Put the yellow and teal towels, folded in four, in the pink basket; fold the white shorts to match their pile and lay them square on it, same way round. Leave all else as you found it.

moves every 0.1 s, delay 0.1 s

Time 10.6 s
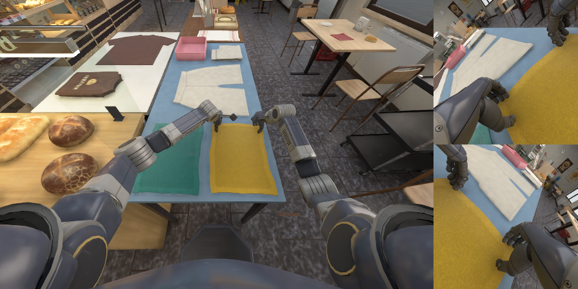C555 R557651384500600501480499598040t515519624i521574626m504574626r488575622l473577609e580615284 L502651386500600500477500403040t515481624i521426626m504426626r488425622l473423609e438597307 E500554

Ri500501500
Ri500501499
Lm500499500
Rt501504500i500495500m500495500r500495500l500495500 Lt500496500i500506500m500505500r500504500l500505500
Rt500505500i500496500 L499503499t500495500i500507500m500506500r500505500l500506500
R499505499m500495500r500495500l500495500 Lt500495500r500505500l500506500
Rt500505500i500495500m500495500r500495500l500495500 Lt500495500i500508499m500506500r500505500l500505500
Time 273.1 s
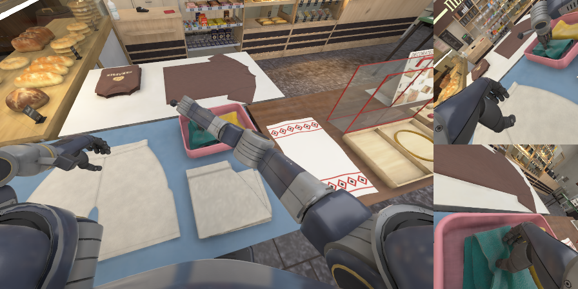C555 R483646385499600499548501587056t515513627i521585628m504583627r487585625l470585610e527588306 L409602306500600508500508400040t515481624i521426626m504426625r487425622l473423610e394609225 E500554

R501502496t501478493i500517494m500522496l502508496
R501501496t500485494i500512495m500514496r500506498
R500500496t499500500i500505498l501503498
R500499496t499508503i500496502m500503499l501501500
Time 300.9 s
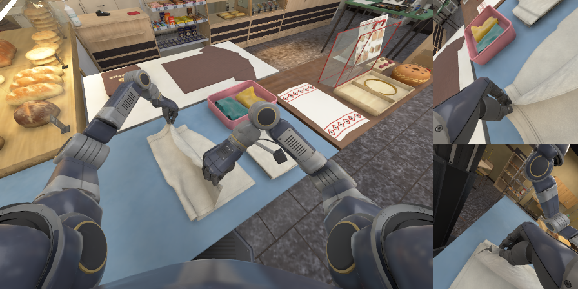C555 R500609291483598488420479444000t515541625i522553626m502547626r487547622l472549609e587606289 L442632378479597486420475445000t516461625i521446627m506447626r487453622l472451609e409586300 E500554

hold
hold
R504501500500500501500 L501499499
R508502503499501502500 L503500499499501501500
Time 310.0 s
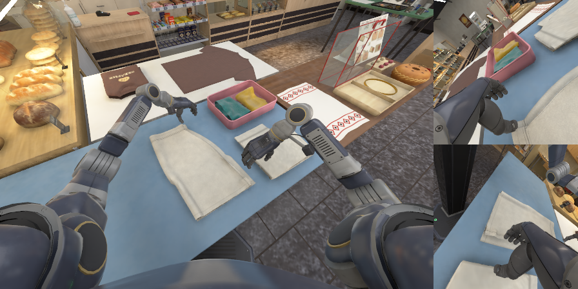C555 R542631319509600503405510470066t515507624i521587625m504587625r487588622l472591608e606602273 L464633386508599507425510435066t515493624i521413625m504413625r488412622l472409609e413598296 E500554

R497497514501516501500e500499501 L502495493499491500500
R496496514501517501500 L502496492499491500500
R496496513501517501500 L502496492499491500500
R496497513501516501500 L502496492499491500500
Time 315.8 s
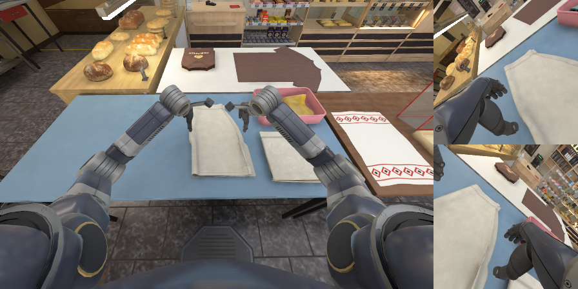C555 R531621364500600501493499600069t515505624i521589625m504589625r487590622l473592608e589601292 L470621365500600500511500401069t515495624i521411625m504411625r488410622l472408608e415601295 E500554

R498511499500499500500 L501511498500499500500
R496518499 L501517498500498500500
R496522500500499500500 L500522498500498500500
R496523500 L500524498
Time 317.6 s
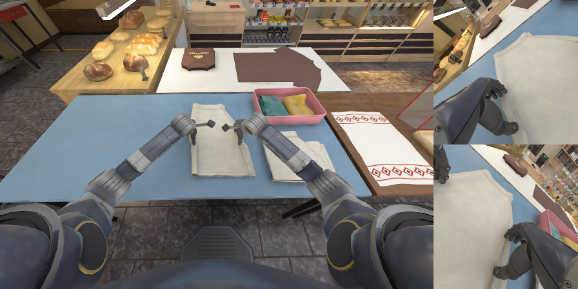C555 R528647365500600500490500600070t515504624i521589625m504589625r487590622l473592608e586611284 L471647364500600500515500401069t515495624i521411625m504411625r488410622l472408608e417612286 E500554

R500503499t501500500 L500503499
R500504499 L500503499
R500504499 L500502499
R500503499 L500502499
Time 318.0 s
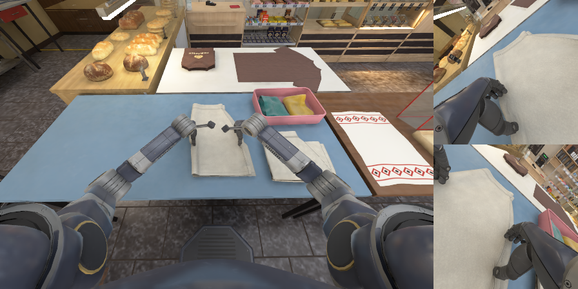C555 R528649365500600500490500600070t515504624i521589625m504589625r487590622l473592608e586612283 L471649364500600500515500401069t515495624i521411625m504411625r488410622l472408608e417612286 E500554

R500502499 L500502499
R500502499 L500502499
R500503499 L500502499
L500502499
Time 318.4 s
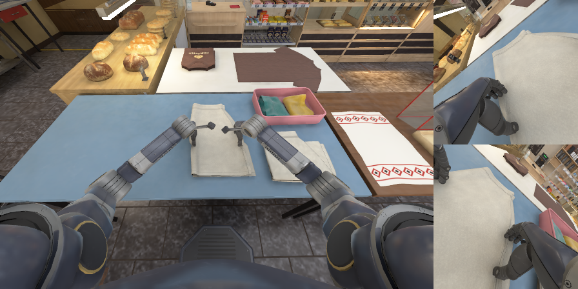C555 R528650365500600500490500600070t515504624i521589625m504589625r487590622l473592608e586612283 L471650364500600500515500401069t515495624i521411625m504411625r488410622l472408608e417613285 E500554

Ri501501500
hold
Rt500501500
hold
R500503499 Lt500501500
L500502500i500500501m501499501
hold
R500504499 L500503499
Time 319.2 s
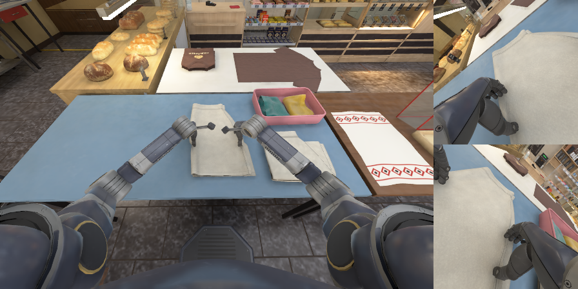C555 R528650365500600500490500600070t515504624i521589625m504589625r487590622l473592608e586612283 L471650365500600500515500401070t515496624i521411626m504411625r488410622l472408608e418613286 E500554

L500503499500500500500
hold
Rt500501501 Lt501500500
Li501499499
Lm500498500
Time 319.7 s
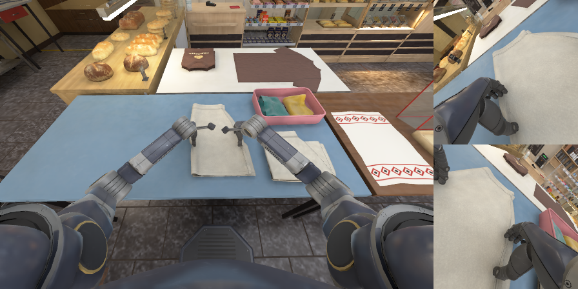C555 R528650366500600500490500600070t515504624i521589625m504589625r487590622l473592608e586612283 L471650365500600501515501401069t515496624i521411626m504411626r488410622l472408608e418613286 E500554

Lt501501501
hold
Rt500503499i500495500m500495500r500495500l500493501 L500503499t500495500i500506500m500505500r500505500l500505501
Lt500498499
Ri500495500m500495500 Li499506500r500505500l500506500
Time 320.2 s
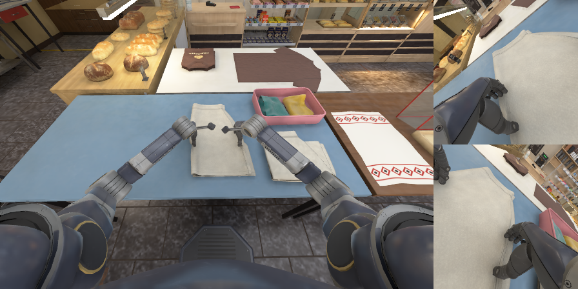C555 R528650366500600500490500600068t515504624i521588625m504587625r488587622l473587609e586612284 L471650365500600500515501401067t515495625i522412625m504413625r488413622l472411609e418613286 E500554

Rt500506500i500494500m500495500r500495500l500496500 Lt500495500i499506500m500505500r500505500l500505500
Rt500507500m500495500r500495500l500496500 L500503499t500494500i500506500m500505500r500505500l500504500
Ri500494500m500495500r500495500l500496500 L500504499t500493500m500505500r500505500l500505500
Rt500507500i500495500m500495500r500495500l500496500 Li500506500m500505500r500505500l500505500
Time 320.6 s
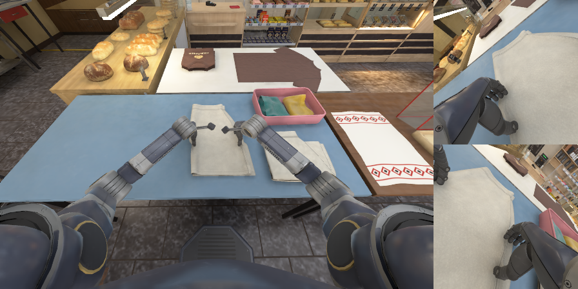C555 R528650366500600500490500600063t515506624i521585625m504582625r488582622l473582609e586612283 L471650365500600501515501401061t515493624i521417625m504417625r488418622l473417609e418613285 E500554

Rt500507500i500495500m500495500r500495500l500496500 Lt500494500m500505500r500505500l500505500
Ri500495500m500495500r500495500l500496500 Lt500494500i500505500m500505500r500505500l500505500
Rt500507500i500495500m500495500r500495500l500496500 Lt500494500i500505500m500505500r500505500l500505500
Ri500495500m500495500r500495500l500496500 Lt500494500m500505500r500505500l500505500
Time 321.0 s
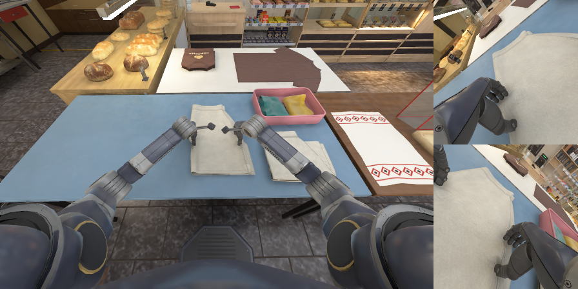C555 R528650366500600500490499600055t514510624i521582625m504577625r488576622l473577609e586612283 L471650365500600501515501401053t515489624i521421625m504422625r488424622l473423609e418613285 E500554

Ri500495500m500495500r500494500l500496500 Li500505500m500505500r500505500l500505500
Rt501506500i500495500m500495500r500494500l500496500 Lt500494500m500505500r500505500l500505500
Rt501506501i500495500m500495500r500494500l500496500 L500503499i500504500m500505500r500505500l500505500
Rm500495500r500494500l500495500 Lt500494500i500504500m500505500r500505500l500505500
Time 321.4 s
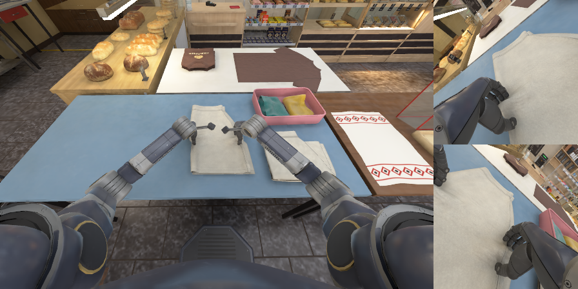C555 R528650366500600500490499600047t515513624i521578625m504572625r488569622l473572609e586612283 L471650365500600501515501401046t515486624i521424625m504426625r488430622l473429609e418613286 E500554

Rt500506500i500496500m500494499r500494500l500495500 Lt500495500i500504500m500505500r500505500l500505500
Rt500507500i500496500m500494500r500494500l500495500 L500504498t500494500i500504500m500505500r500505500l500505500
Rt500507500i500496500m500494500r500494500l500495500 Lt500494500i500504500m500505500r500505500l500505500
R501504499t500507500i500496500m500495500r500494500l500495500 Lt500494500i500504500m500506500r500505500l500505500
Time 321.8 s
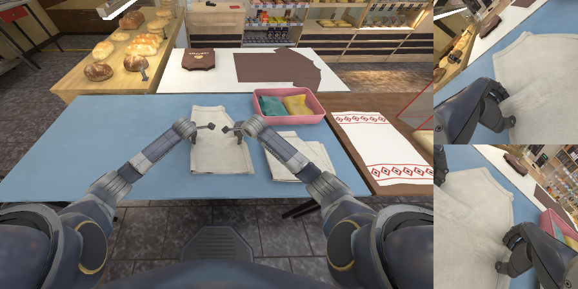C555 R528650366500600500490500600040t515515625i521574625m504566625r488562622l473566609e586612284 L471650365500600501515501401038t515482624i521428625m504431626r488436622l473435609e418613286 E500554

Rt500508499i500496500m500494499r500494500l500494500 Lt500494500i500504500m500506500r500505500l500505500
Rt500508499i500496500m500494499r500494500l500494500 Lt500493500i500504501m500506500r500506500l500505500
R500503499t500508500i500495500m500495500r500494499l500494500 Lt500493500m500506500r500506500l500505500
Rm500495500r500494499l500494500 L499504499t500493499i500504500m500506499r500506500l500505500
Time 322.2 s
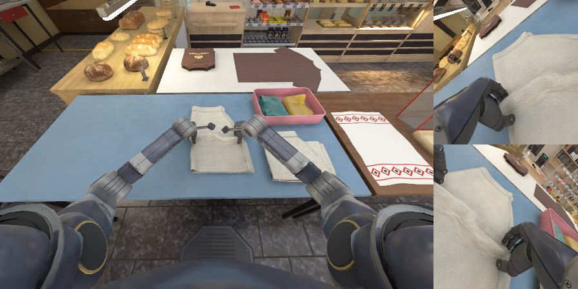C555 R528650365500600500490500600029t515521624i521570625m504559625r487554622l472559609e586612284 L471650365500600501515501401027t515478625i521433626m504437626r488443622l473442609e418613286 E500554

Rt500506500i500495500m500495500r500494500l500494500 Lt500492499i500506499m500507499r500506499l500505500
R501504499t500508500i500495500m500495500r500496500l500494500 Lt500492500i500506500m500506500r500506499l500505500
Rt500509500i500495500m500495500l500495500 Lm500506500r500506500l500505500
R501503499t500509500i500494500m500494500 Lt500493500i500504500m500506500r500504500
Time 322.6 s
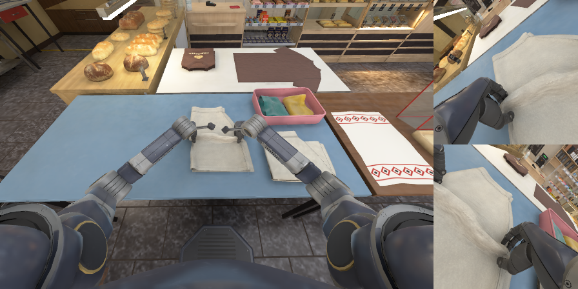C555 R528650365500600500490500600019t515525625i521566626m504554626r487548622l472551610e586612283 L471650365500600501514501401016t515472625i521439625m504443626r487450622l473448609e418613285 E500554

Rt500504499i500494499m500494499 L500504499t500491499i500506500m500507499
Ri500494500m500494499 Lt500496499i500506500m500507499
Ri500494500 Li500506500m500503499
R500503500 Li500508499m500501499
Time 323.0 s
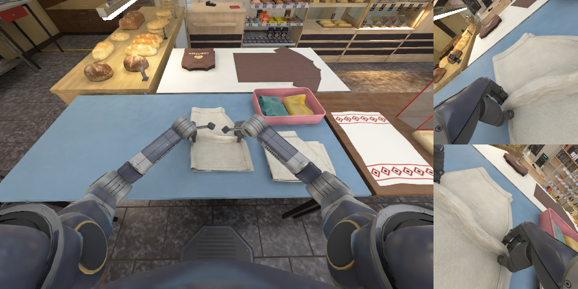C555 R528650365500600500490500600012t515527625i522560626m503549626r487547622l472549610e586612283 L471650365500600501515501401011t515471626i521443626m504447627r487452622l473451609e418613286 E500554

Ri499493499 Li500508499
Ri499493499 Lt500487497i499506497m500504498
Ri500493499 Lt502473491i498512494m501508496
Ri500494499 Lt504461484i498518491m501512495
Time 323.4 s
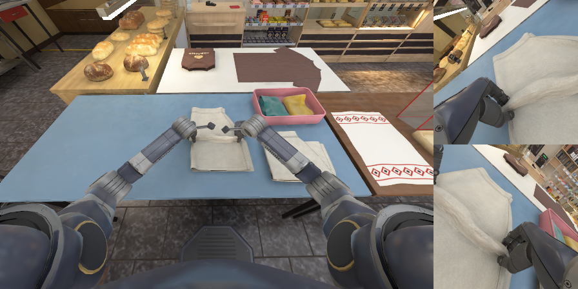C555 R528650365500600500490500600010t515527625i521555626m503548626r487547622l472549610e586612283 L471650365500600501515501401008t515471625i521447626m504448626r487453622l473451609e418613285 E500554

Ri500493499 Lt505461481i498520490m501512494
Lt504463482i499521490
Rt501514497i499493497m501496498
Rt503527491i498487494m501493496 Lt504464482i497522490
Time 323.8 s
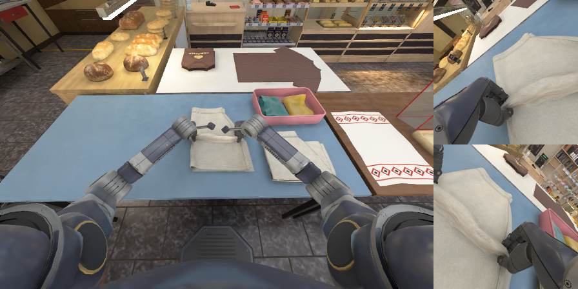C555 R528650366500600500490500600008t515527625i522552626m503548626r487547622l472549610e586612283 L471650365500600501514501401003t516465624i522446626m502449626r487452622l473451609e418613285 E500554

R500504498t504538484i498482491m502490494 Lt504463482m503513494
Rt505538483i498481491m502489494
R501503499
Rt505537483i499479490 Lt504462482i497523490
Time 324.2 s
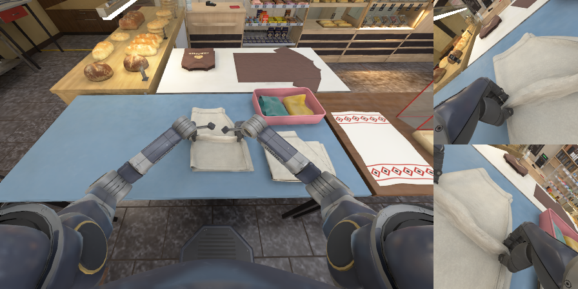C555 R528650365500600500490500600002t514532624i520552626m502548626r487547622l472549610e586612283 L471650365500600501514501401003t516466624i522447626m501449626r487452622l473451609e418613286 E500554

Rt505537483i498478490
R501504500
Lt504461481i497523489m504514493
R500504499t505538482i497478489 Li497524489
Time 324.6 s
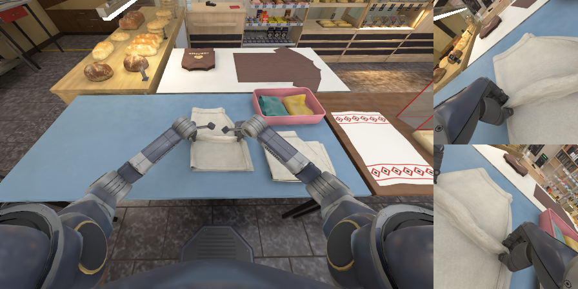C555 R528650366500600501490499600002t514532624i521551626m502548626r487547622l472549610e586612283 L471650365500600501514501401003t516466625i521447626m501449626r487452622l473451609e418613286 E500554

hold
hold
L500504498
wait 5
R500505499
L500505499
R500504499
hold
hold
hold
R500505499 L499504498
hold
R500504499
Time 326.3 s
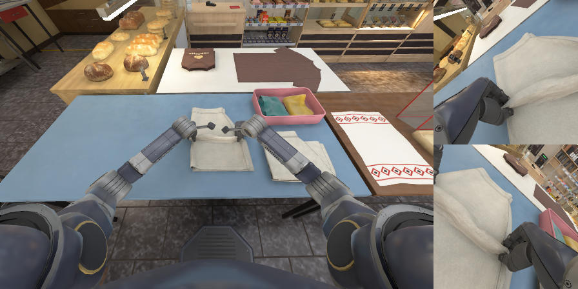C555 R528650366500600501490499600002t514532624i522551626m502548626r487547622l472549610e586612283 L471650365500600501515501401003t516466625i522448626m502449627r487452622l473451609e418613286 E500554

L500505499
hold
Lt504460480
hold
L500504499
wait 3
R500502499 L500501498
R500498499 L500498498499501500500
R500493499499501499500 L500493499
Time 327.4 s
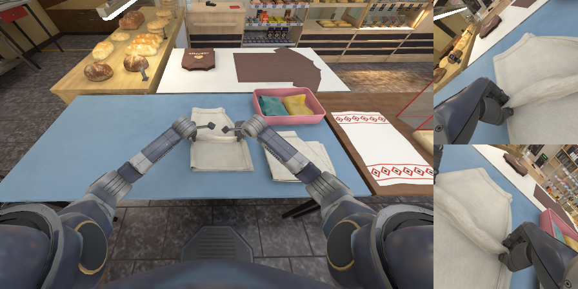C555 R528650365500600500490500600002t514532624i522551626m502548626r487547622l472549610e586612283 L471649365500600500514500401003t516466625i522448626m502449627r487452622l473451609e418613286 E500554

R500488499 L499488499500501500500
R500485498500501500500 L500485498500502500500
R500484498501502500500 L500484498500502500500
R500484499 L500485499500502500500
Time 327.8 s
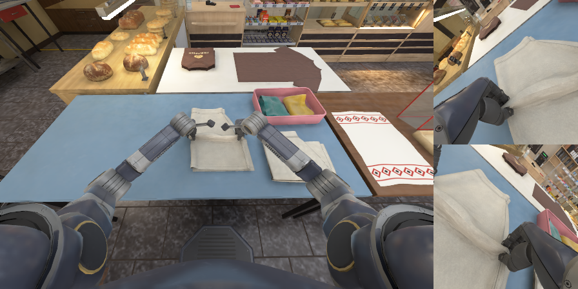C555 R528645365500600499492501600002t514533624i522551626m502548626r487547622l472549610e586611285 L471644364500600500512500401003t516466625i522448626m502449627r487452622l473451609e417611287 E500554

R500485500500501500500 L500486499
R500486499499501500500 L499486499500502500500
R500486499499501500500 L500485499
R500487499500501500500 L500486499500501500500e497492506
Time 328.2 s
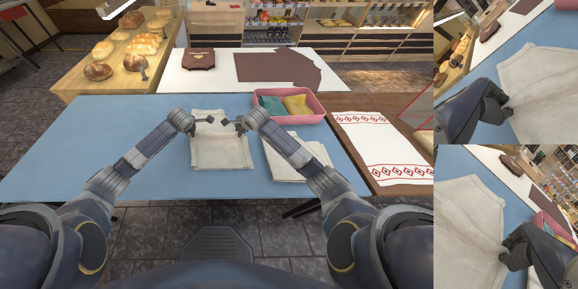C555 R528638365500600499494501600002t514533624i522551626m502548626r487547622l472549610e586608287 L471638364500600500509500400003t516466625i522448626m502449627r487452622l473451609e416609288 E500554

R500489499500501500500 L500489499500501500500
R500491499 L500492499
R500494499 L500494499500501500500
R500497499 L500496499
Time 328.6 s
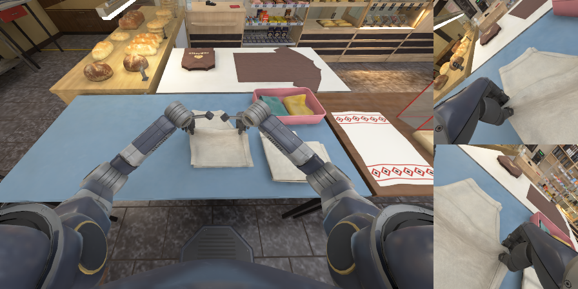C555 R528634365500600499495501600002t514533624i522551626m502548626r487547622l472549610e586607288 L471634364500600500508500400003t516466625i522448626m502449627r487452622l473451609e415607290 E500554

hold
hold
hold
hold
R500493499500501500500e502494504 L500494499
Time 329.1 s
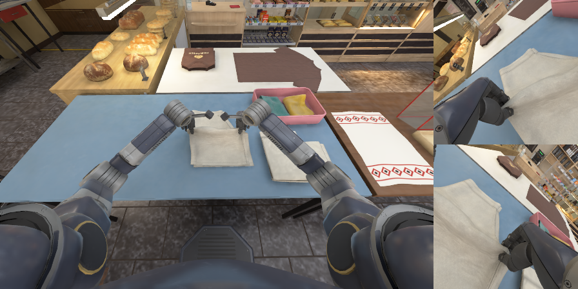C555 R528634365500600499495501600002t514533624i522551626m502548626r487547622l472549610e586607289 L471634364500600500508500400003t516466625i522448626m502449627r487452622l473451609e415607290 E500554

R501486499 L500487499
R501479499 L500479499500501500500
R500474499 L500474499
R500471500 L500471499500501500500
